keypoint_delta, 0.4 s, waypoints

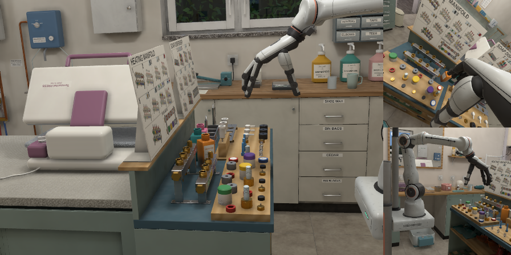R 259 281 1526, 0 100 0, -99 0 17, 136, tips 21 -16 175, 30 148 177, 6 149 178, -18 150 173, -40 147 146. Base. Camera 1435, -1 25 97, 100 5 0

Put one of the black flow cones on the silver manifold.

R501530500500500499500500499t500500500 B500500500
